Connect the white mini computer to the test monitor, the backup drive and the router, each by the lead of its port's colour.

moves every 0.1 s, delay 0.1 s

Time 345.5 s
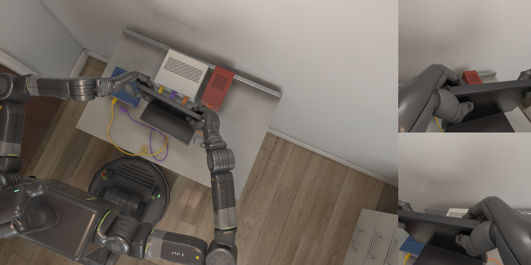C582 R496757302433565536546499589011t515532624i521558626m505558625r488558621l472556609e518746186 L459758322568564465454500411011t515467624i521441625m504441625r488441621l472441610e339754325

Rm500483491 L500496495e504500500
Le502499500
hold
hold
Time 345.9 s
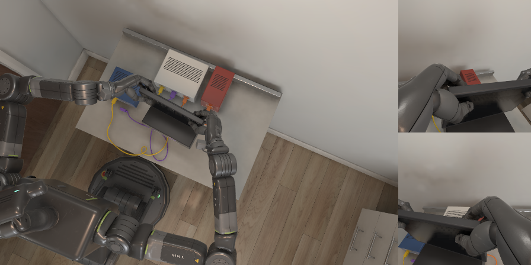C582 R497758301433565535546500589011t515532624i521558626m506558625r488558621l472556609e518747185 L459758321568564464454500411011t515467624i521441625m504441625r488441621l472441610e340754325

R499496498500501501500
hold
hold
hold
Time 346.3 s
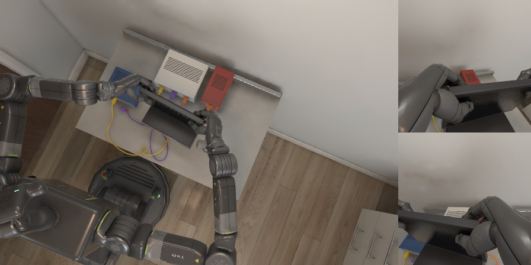C582 R497758300432564536547500589011t515532624i521558626m506558625r488558621l472556609e518747185 L459758321568564464454500411011t515467624i521441625m504441625r488441621l472441610e340754325

Lt509449466m501514493r500509496l503505498
R497496500 L496497500
R496496500 L496497500
R496496500 L496496500l502506498
Rl502494498
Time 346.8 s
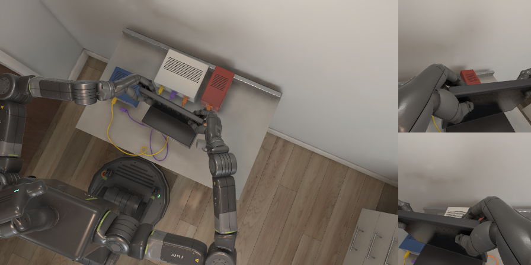C582 R496758301432565535546500589011t515532624i521558626m506558625r488558621l472556609e518747186 L459758321568564464454500411011t515467624i521441625m504441625r487441621l472441610e339754325

hold
hold
B500499500
B497493502
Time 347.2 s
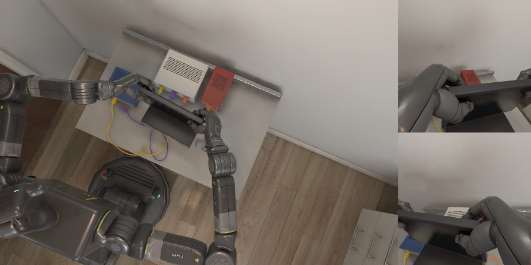C582 R496758301432565536546500589011t515532624i521558626m506558625r488558621l473557609e518747186 L459758321568564464454500411011t515467624i521441625m504441625r487441621l472441609e339754325

B491482505
B485470509
B480459512
B476451513
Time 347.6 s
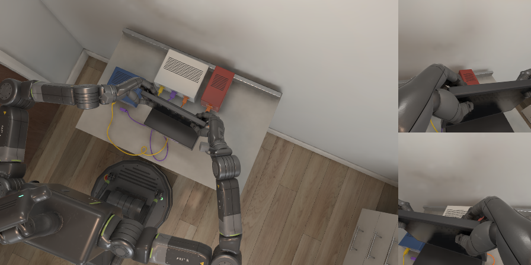C582 R502757295432565534544500590011t515532624i521558626m506558625r488558621l473557609e527747179 L464757314569564466456500410011t515467624i521441625m504441625r487441621l472441609e346754315

B475448514
B475448515
B478453514
B481461511
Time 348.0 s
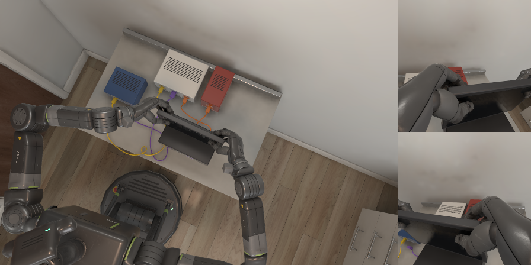C582 R516758282430564532541500591011t515532624i521558626m506558625r488558621l473556609e541747170 L477758300570564469459500409011t515467624i521441625m504441625r487441621l472441609e356754300

B486471508
B492484505
hold
L495497501
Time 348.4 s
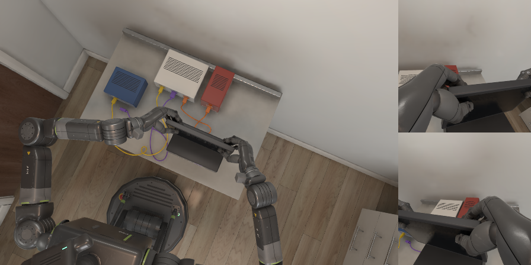C582 R522758276429564530539500592011t515532624i521558626m506558625r488558621l473556609e553746164 L483758293571564470461500408011t515467624i521441625m504441625r487441621l472441609e362754288

hold
hold
hold
hold
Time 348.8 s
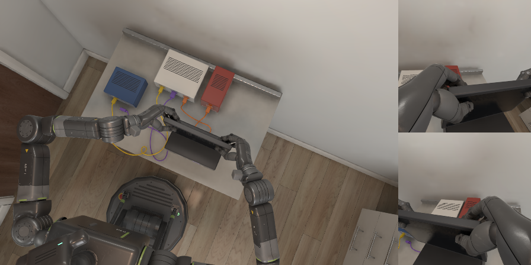C582 R521758278430565530539500592011t515532624i521558626m506558625r488558621l473556609e552747164 L482758295571564470461500408011t515467624i521441625m504441625r487441621l472441609e363754289

hold
hold
hold
hold
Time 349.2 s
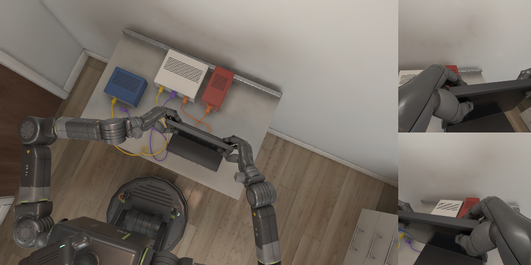C582 R521758277430565530539500592011t515532624i521558626m506558625r488558621l473556609e552747164 L482758294571564470461500408011t515467624i521441625m504441625r487441621l472441609e363754289

hold
R500498497 L498498498r502510496l501506498e505506500
R499503498e501514503 L498504498e508521501
R499512499t512553463r501495498l503494498e502527506 L498513500e511538502
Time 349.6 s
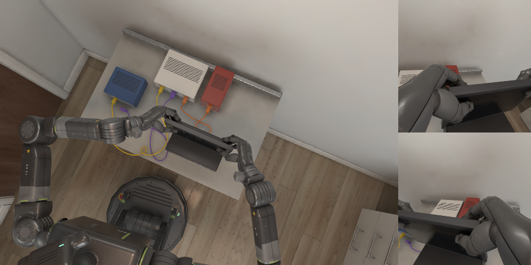C582 R521758277430564530539500592011t515532624i521558626m506558625r488558621l473556609e553748164 L482758294571564470461500408011t515467624i521441625m504441625r488441621l471442609e364757289

R499522500e502535506 L498523501e513549503
R499526501499501500500e502535504 L498527501499499500500l502504499e514552502
R499522499e502532503 L498524499e513546502
R498518498e502529503 L498519499e512538503
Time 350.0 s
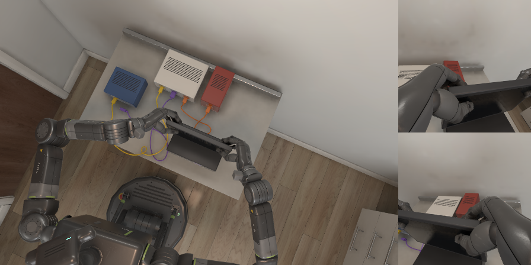C582 R521769278430565529539501592011t516532624i521558626m506558625r488558621l474557609e553759165 L482769295570564469461499408011t515467624i521441625m504441625r488441621l471441609e367773289

R499514498e502528503 L498516498l502506498e512535504
R498517498e502530504 L497519498e512538504
R499519499e502531504 L498520499e514539503
R499517499e502529503 L498518499e515538503
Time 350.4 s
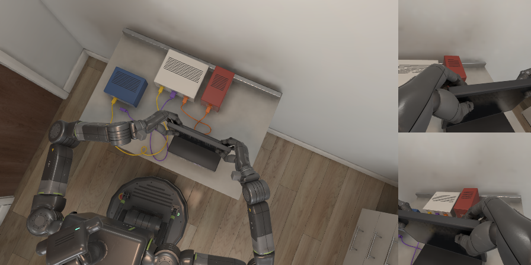C582 R521779278430565529539501592011t516532624i521558626m506558625r488558621l474557609e554774167 L482779295571564469461499408011t515467624i521441625m504441625r488441621l472442609e372793291

R498511497e502528503 L498512498e517534504
R498503496501501500500e501522503 L497504497501499500500e518527502
R498495496e501512502 L497497497e513515500
hold
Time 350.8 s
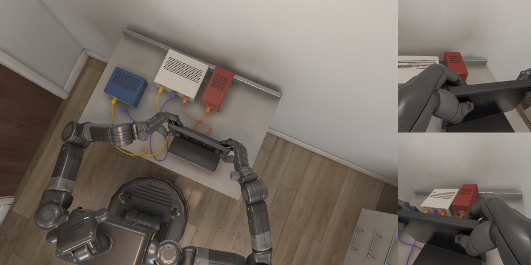C582 R521783277430565530539500592011t516532624i521558626m506558625r488558621l474557609e554782167 L482783294571564470461500408011t515467624i521441625m504441625r488441621l472442609e378804292

R498494498
Ri497470483l501495498
hold
R499497499
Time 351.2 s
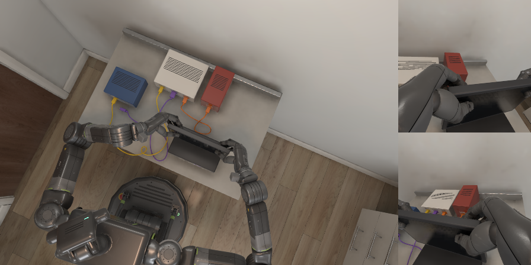C582 R521783277430565530539500592011t516532624i522558626m506558625r488558621l473557609e554782167 L482783294571564470461500408011t515467624i521441625m504441625r488441621l472442609e378804291

R499500498 L498501499e498499501
R499504498 L498505498e494498501
R498506498 L498507498e492498502
R498505499 L498506499e493496502
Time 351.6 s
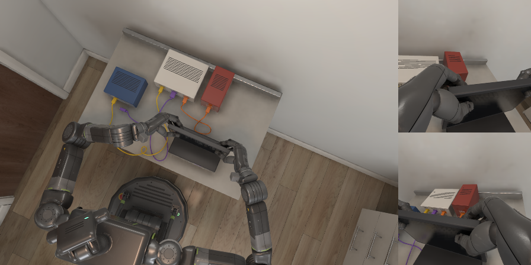C582 R521785277430565530539500592011t516532624i522558626m506558625r488558621l474557609e554782166 L482785294571564470461500408011t515467624i521441625m504441625r488441621l472442609e376804292

R498503499
hold
L498499500
hold
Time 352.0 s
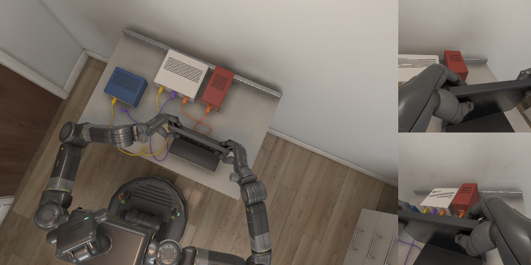C582 R521786277430564530539499592011t516532624i522558626m506558625r488558621l474557609e554782166 L482786294571564470461501408011t515467624i521441625m504441625r488441621l472442609e374804292

hold
R498497504 L498498505
R498496509 L498497510
R498496514 L497497514
R497497515 L497498515
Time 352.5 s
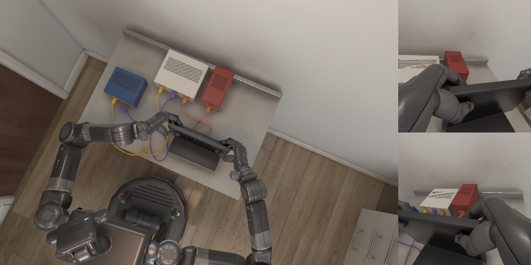C582 R521786280430564530539500592011t517532624i522558626m506558625r488558621l474556609e555783170 L482786297571564470461500408011t516467624i521441625m504441625r488442621l472442609e374803292

R497498515 L496498515
R496498514 L496498515t507449467i498530483r500509495
R497498515 L497499516
R497498515 L497499516
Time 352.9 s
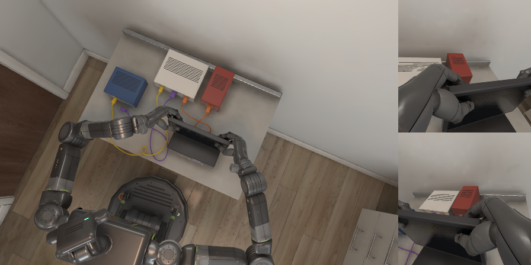C582 R521785285430564530539500592011t517533624i522559626m506558625r488558621l474556609e555785176 L481785302571564470461500408011t516467624i521441625m504441625r487443620l472443609e373803292

R497499515t509552465 L497499516
R497499513 L497500515
R497499509 L497500510
R497499504 L498500505
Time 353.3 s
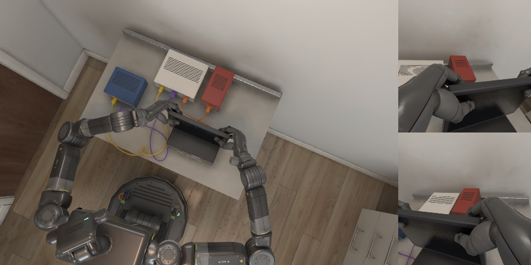C582 R521785290429564530539500592011t518533624i522559626m506558625r488557621l474556609e555786181 L481785307571564469461500408011t517467624i521441625m504442625r487443620l472444609e373803292

hold
Lt505450467r502507497l501502500
hold
hold
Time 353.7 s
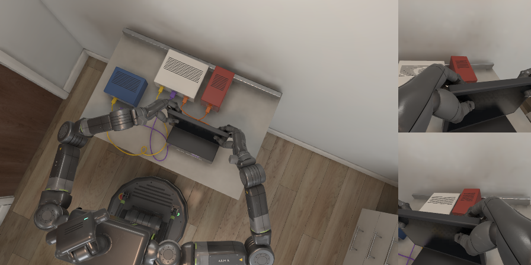C582 R520785291429564530539500592011t518533624i522559626m506558625r488557621l474556609e555786182 L481785308571564470461500408011t517467624i522441625m504441625r488443620l473443609e373802292

hold
R499498500 L499498499
R499497500
R498495500 L499496500
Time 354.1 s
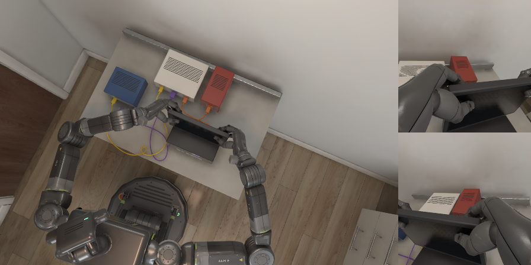C582 R521785291429564530539500592011t518533624i522559626m506558625r488557621l474556609e555786182 L481785308571564470461500408011t517467624i522441625m504441625r488442620l473443609e373802292

R498494499 L499495499
L499494499
R498493498 L498493498t504450467l501502499
R498492498
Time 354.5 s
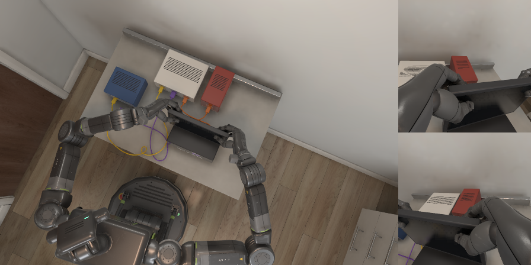C582 R520785291430565530539500592011t517532624i522559626m506558625r488558621l474556609e555786182 L481785308570564470461499408011t515467624i522441625m504441625r488442621l472442610e373802293

R499493498 Lt505450468l502504498
Lt506450468l502506498
hold
hold
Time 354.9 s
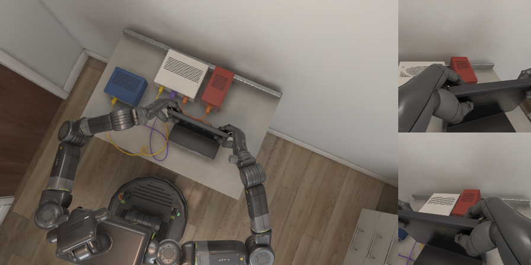C582 R521784291430565530539500592011t516532624i522558626m506558625r488558621l474557609e555786182 L481785308571564470461500408011t515467624i521441625m504441625r488441621l472442609e373802293

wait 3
R499496498 L498496498
hold
hold
R498497499 L497497499
R497498500501501500500 L496497501501499499500
R495498502 L494498502502499499500
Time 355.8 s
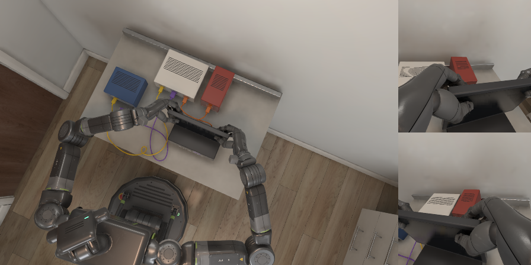C582 R520785291430564530539499592011t516532624i522558626m506558625r488558621l474557609e555786182 L481785308571564471461500408011t515467624i521441625m504441625r488441621l472442609e373802292

R494498503501501499500 L494498503
R494497503501501499500 L493498503
R494497502 L493497503501499499500
R494496502 L493496502
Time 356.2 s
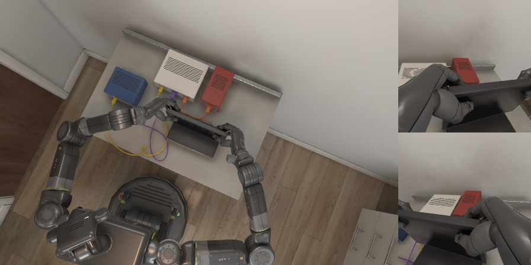C582 R519785293431565531539497592011t516532624i522558626m506558625r488558621l474557609e555786183 L479785310571564472461503408011t515467624i521441625m504441625r488441621l472442609e371803292

R494496502 L493496502
R494496502 L493496502
R494496502 L493496503
R494496502 L493496503
